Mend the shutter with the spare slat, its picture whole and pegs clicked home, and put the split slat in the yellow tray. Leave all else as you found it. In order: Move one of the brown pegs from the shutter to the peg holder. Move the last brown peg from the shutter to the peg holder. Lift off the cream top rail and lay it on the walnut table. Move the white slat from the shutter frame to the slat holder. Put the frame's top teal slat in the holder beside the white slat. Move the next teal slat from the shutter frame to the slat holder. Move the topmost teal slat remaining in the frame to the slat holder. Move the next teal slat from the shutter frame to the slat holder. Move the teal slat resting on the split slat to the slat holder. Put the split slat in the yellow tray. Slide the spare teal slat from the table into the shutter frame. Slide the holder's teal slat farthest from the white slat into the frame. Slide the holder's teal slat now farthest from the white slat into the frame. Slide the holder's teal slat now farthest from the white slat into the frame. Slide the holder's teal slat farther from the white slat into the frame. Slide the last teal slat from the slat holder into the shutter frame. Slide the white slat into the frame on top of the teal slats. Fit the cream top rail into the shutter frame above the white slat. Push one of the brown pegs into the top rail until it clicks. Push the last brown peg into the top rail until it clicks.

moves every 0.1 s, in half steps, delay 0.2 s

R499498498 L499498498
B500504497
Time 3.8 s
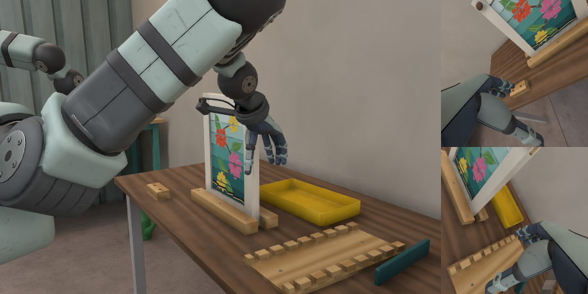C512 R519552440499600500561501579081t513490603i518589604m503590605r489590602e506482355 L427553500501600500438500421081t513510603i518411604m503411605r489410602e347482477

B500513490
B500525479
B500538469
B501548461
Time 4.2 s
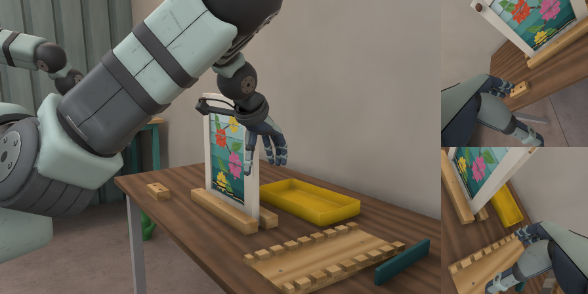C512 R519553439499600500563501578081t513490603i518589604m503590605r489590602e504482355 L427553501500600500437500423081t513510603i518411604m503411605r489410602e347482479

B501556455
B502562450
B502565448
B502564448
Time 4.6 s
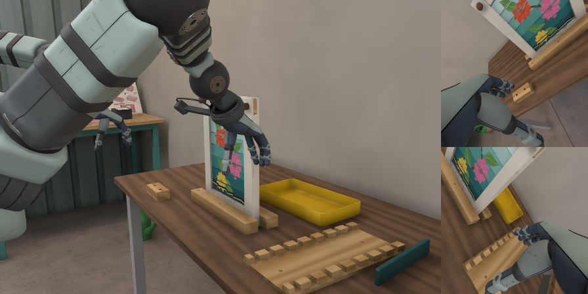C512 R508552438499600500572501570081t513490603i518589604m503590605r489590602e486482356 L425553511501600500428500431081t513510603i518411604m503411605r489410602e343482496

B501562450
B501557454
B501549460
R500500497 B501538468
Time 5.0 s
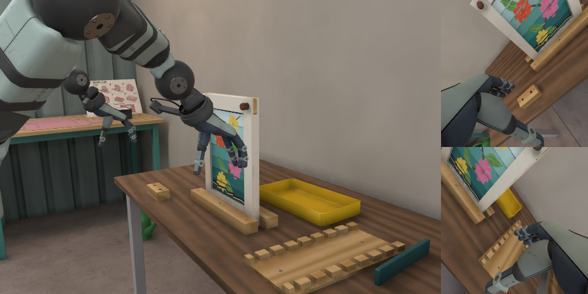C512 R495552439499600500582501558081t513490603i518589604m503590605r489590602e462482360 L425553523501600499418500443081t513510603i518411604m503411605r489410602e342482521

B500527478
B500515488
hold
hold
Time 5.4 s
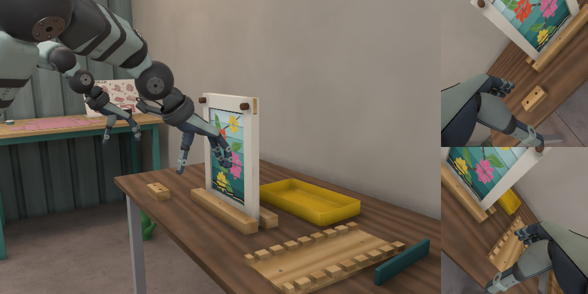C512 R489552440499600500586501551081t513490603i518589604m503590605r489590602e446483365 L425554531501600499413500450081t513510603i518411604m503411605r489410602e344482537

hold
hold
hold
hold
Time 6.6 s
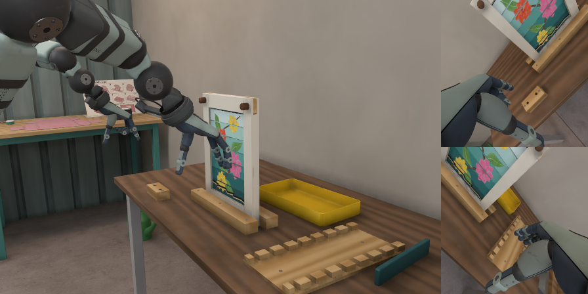C512 R489552440499600500586501551081t513490603i518589604m503590605r489590602e445482366 L426553530501600499413500450061t513510603i513412604m505463569r491467566e343482538

Lt500499501i500502501r500500496
L504494498507504498500t500495501i500505501r500499497
L512490497515510496500t500492501i500509501
L519486494522516494500t500489501i500510500
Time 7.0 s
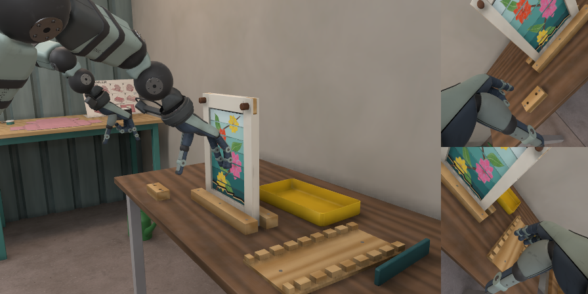C512 R489552440499600500586501551081t513490603i518589604m503590605r489590602e445482366 L426553530501600500413501450059t513510603i513413605m505464563r491467556e343482538

L524484495526520492500t500490501i500510500
L526484495529522492500i500510500
L526484495532524491500t500494499i500511500
L526482495532524491500t500492499i500511500
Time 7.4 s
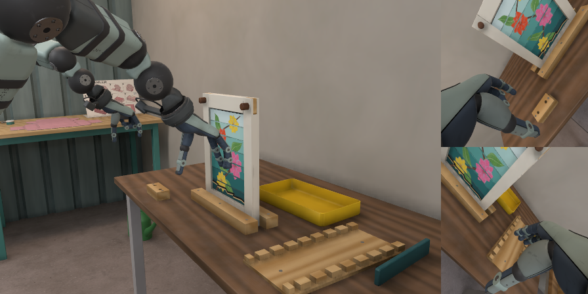C512 R489552440499600500586501550081t513490603i518589604m503590605r489590602e445482366 L431550530506598516408512463041t513498606i513426605m505464562r492466555e346480536

L525482496530522493500t500491500i500504500
L525484496529522492500t500491500i500504500
L525484496530522490500t500495500i500501500
L525484496532522491500t500488498i501517496m500500499r500500499
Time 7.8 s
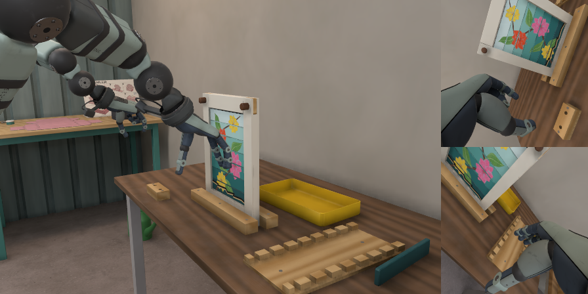C512 R489552440499600500586501550081t513490603i518589604m503590605r489590602e445482366 L437547530517592537404524483027t513490605i513436605m505464562r492466555e349478534

L525484496532522491500t500501500i500501500m500499500r500500501
L525484496530522493500t500499500i500499500r500500501
L524484498529522492500t500500501m500500501r500500501
L526486499530522490500t500498500
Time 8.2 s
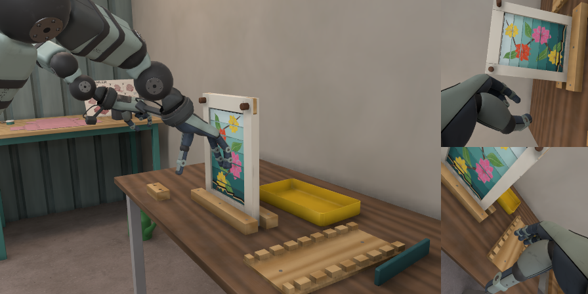C512 R489552440499600500586501551081t513490603i518589604m503590605r489590602e445482366 L443543530530580553405532505017t513483604i513444604m505463562r492466555e352478533

L526486499532522491500
L526486499530524493500
L525486496529524492500
L524486498532524491500e494538531
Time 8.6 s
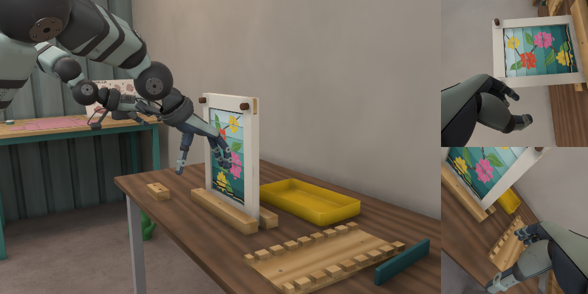C512 R489552440499600500586501551081t513490603i518589604m503590605r489590602e445482366 L450540530543564563410534528018t513482605i513439605m505464563r492466556e353481536

L524486498532522491500e496538529
L526486499530522493500
L526486499530524493500
L526484499532524491500
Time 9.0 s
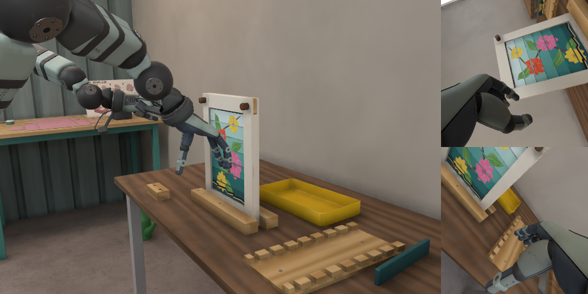C512 R489552440499600500586501551081t513490603i518589604m503590605r489590602e445482366 L456536530558547567419530549018t513482605i513439605m505464563r492466556e351487541

L524484501532522491500
L527484500532524491500
L527484498532524491500
L526486499532524491500
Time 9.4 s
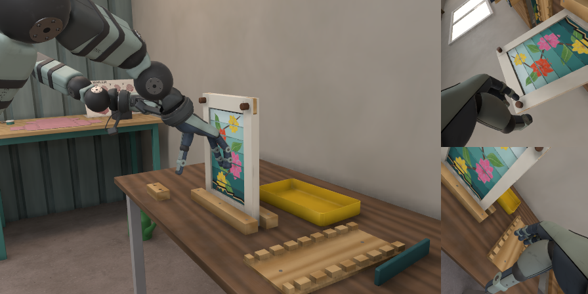C512 R489552440499600500586501551081t513490603i518589604m503590605r489590602e445482366 L462532530571528565430521568018t513482605i513439605m505464563r492466556e351493545

L527486500532522491500
L532486504529522492500
L538486509526520492500
L541490516519514494500
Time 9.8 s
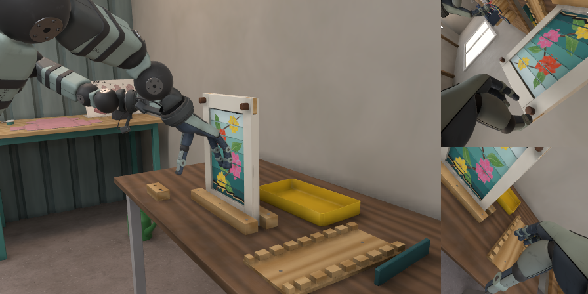C512 R489552440499600500586501550081t513490603i518589604m503590605r489590602e445482366 L469529530582508556443508582018t513482605i513439605m505464563r492466556e354496546

L538494519
L523496512503502500500
hold
hold
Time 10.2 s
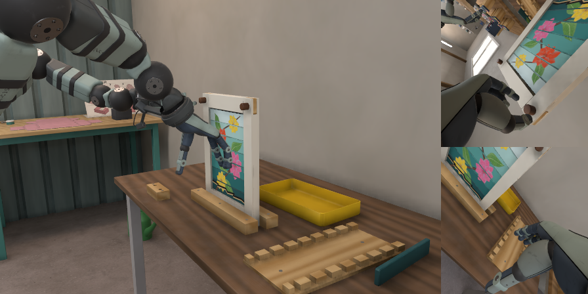C512 R489552440499600500586501550081t513490603i518589604m503590605r489590602e445482366 L478527533587500549451500587018t513482605i513439605m505464563r492466556e360497545

hold
hold
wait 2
L497498498
hold
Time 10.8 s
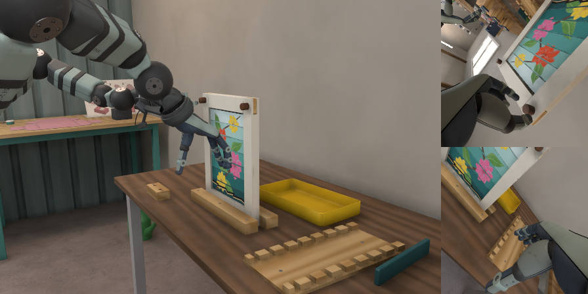C512 R489552440499600500586501550081t513490603i518589604m503590605r489590602e445482366 L478527533587500549451500587018t513482605i513439605m505464563r492466556e361497545

hold
hold
L516494502
L532492504500502500500
L535494506e529510494
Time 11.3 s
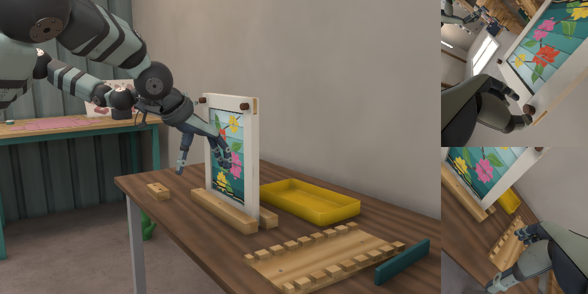C512 R489552440499600500586501551081t513490603i518589604m503590605r489590602e445482366 L478527533587500549451500587018t513482605i513439605m505464563r492466556e361497545

L527496510
L514498508
hold
hold
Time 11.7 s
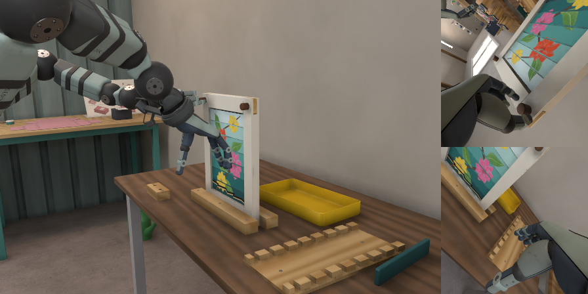C512 R489552440499600500586501550081t513490603i518589604m503590605r489590602e445482366 L485526535588500548452500588018t513482605i513439605m505464563r492466556e366498544

hold
Lt500498500
Lt500495500i500504500
hold
Lt499495500
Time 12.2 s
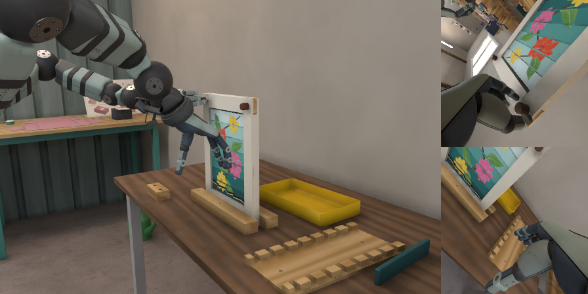C512 R489552440499600500586501551081t513490603i518589604m503590605r489590602e445482365 L485526535588500548452500588018t513482605i513439605m505464563r492466556e366499544

Lt499495500i499504500
Lt500501500
Li500504500
Li500504500
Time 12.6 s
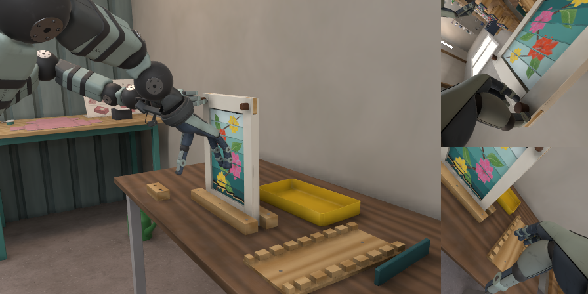C512 R489552440499600500586501551081t513490603i518589604m503590605r489590602e445482366 L485526535587500548452500587011t513477605i513443605m505464563r492466556e366499544

Li501504500
Li501504500
Li501504500
Li500504500
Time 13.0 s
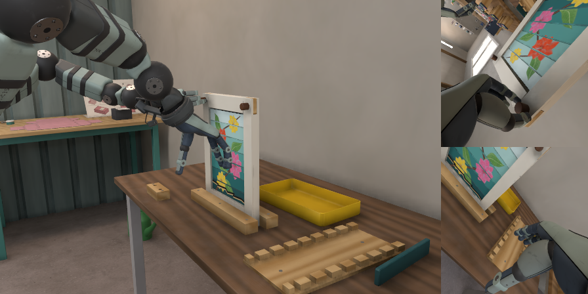C512 R489552440499600500586501550081t513490603i518589604m503590605r489590602e445482366 L485526535588500548452500588010t513479605i513448605m505464563r492466556e366499544

Lt500492498i500506498m500500499r500500499
Lt501481494i502516493m500500497r500500497
Lt502478493i504518491
Lt502478493i504519491m500500497
Li504519491m500500497r500500498
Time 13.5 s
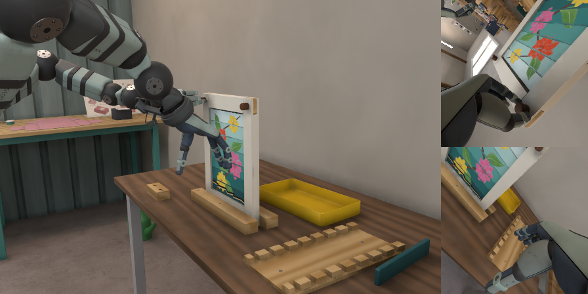C512 R489552440499600500586501550081t513490603i518589604m503590605r489590602e445482365 L485526535588500548452500588007t513477604i513451605m506464562r492466555e366499544

Lt502478492i504520491r500500498
Lt502477492i504521490m500500497r500500498
Lr500500498
Lt502476491i504522489m500500497r500500498
Li504523489r500500498
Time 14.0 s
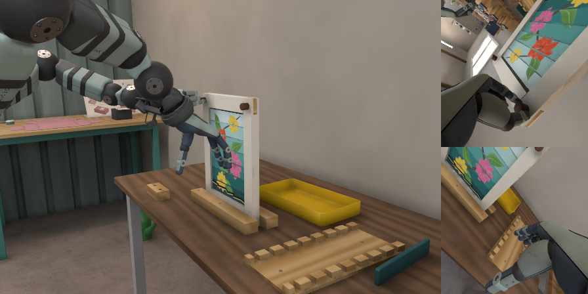C512 R489552440499600500586501551081t513490603i518589604m503590605r489590602e445482365 L485526535588500548452500588006t513476604i514452605m506463557r492466551e366499544

Lt502475490i504524488m500500498r500499498
Lm500499498r500499498
Lt503474489i505525487
Lr500499499
L497496498t503473489i505526486r500499499
L495496496t503472488m500500499
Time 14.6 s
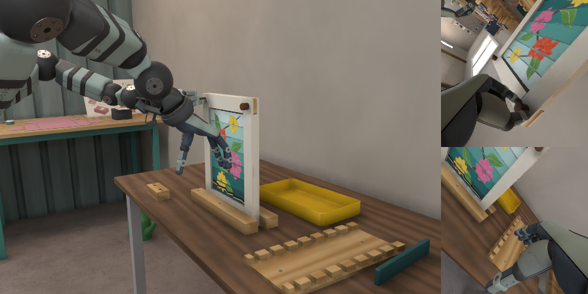C512 R489552440499600500586501551081t513490603i518589604m503590605r489590602e445482365 L485526535588500548452500588006t513475604i514452605m506463553r492465548e366499544

L494496495i506527485
L489496494t504469486i506529483
L486496492t504467483i507531480
L483498490
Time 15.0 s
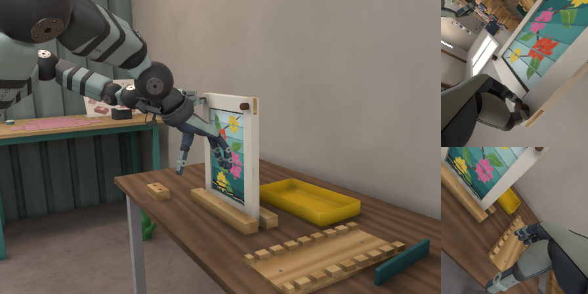C512 R489552440499600500586501550081t513490603i518589604m503590605r489590602e445482365 L485526535587500548452500587006t513475604i514452605m506462553r492464547e366498544

L483498490
L484496491t504467484
hold
hold
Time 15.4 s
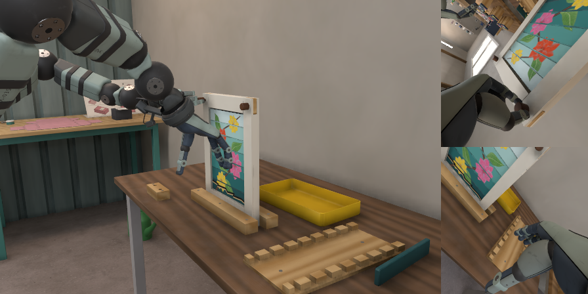C512 R489552440499600500586501550081t513490603i518589604m503590605r489590602e445482365 L484526534587500548452500587005t513475604i513451605m506462552r492464547e365498544

hold
Lt503472488i505526486
Lt503476491i505523489
L495498496t502479493i504520491
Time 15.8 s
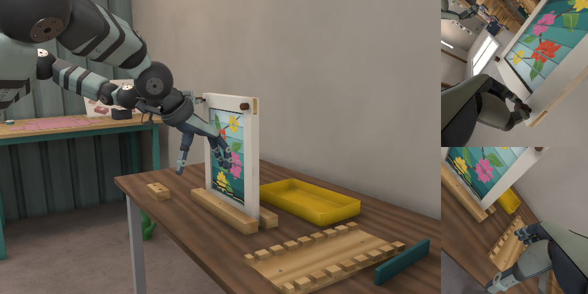C512 R489552440499600500586501551081t513490603i518589604m503590605r489590602e445482365 L483526534588500548452500588005t513475604i513451605m506462552r492464547e364498544

Lt502481494i503518492
Lt502483494i503517493
L494498498i502516493
L492500497t502485495i500515493
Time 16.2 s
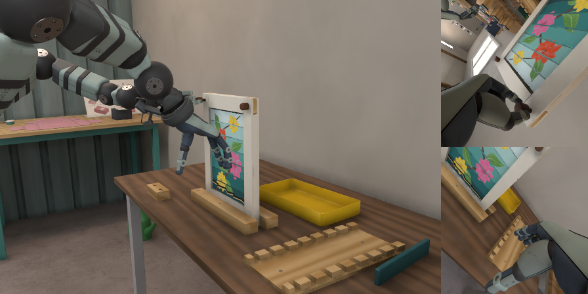C512 R489552440499600500586501551081t513490603i518589604m503590605r489590602e445482365 L482526534588500548452500588006t513475604i516451605m506462552r492464547e364498544

Li503514494
L492498497t502486496
L491498496i502514495
L486498492
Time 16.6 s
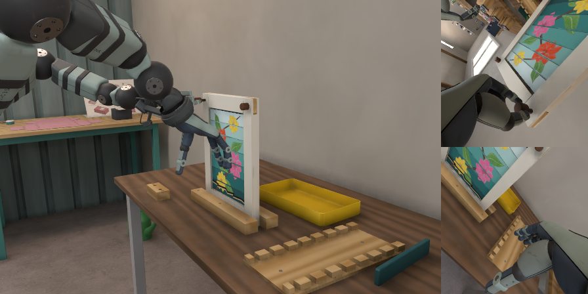C512 R489552440499600500586501551081t513490603i518589604m503590605r489590602e445482365 L482526533588500548452500588006t513475604i514451605m506462552r492464547e364498544

L478498489
L466500482
L454504478498498503500
L451514488489496512500
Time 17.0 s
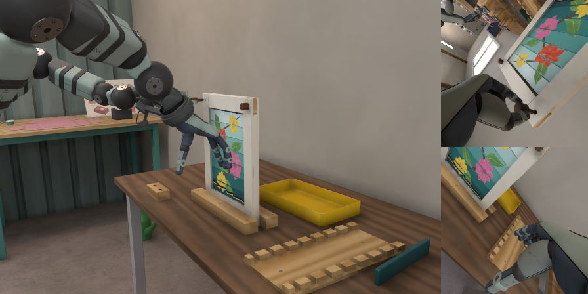C512 R489552440499600500586501551081t513490603i518589604m503590605r489590602e445482366 L478526531588500548452500588007t513476604i514451605m506462552r492464547e361497545

L454526501481492518500t503486496
L460534513475490524500
L467536518474490525500e475498504
L470538517475490526500e478500503
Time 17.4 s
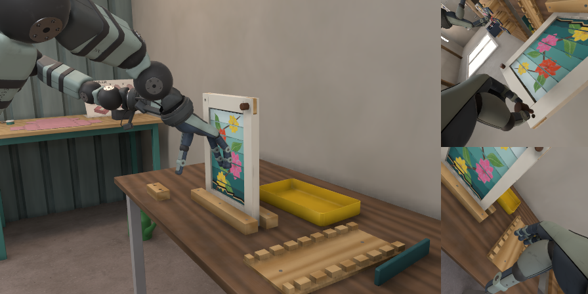C512 R489552440499600500586501551081t513490603i518589604m503590605r489590602e445482366 L469531530585513551448503585007t513476604i514451605m506462552r492464547e354495546

L470538517475490526500e482496501
L471536518474490525500
L470536520474490525500
L472536521475490526500
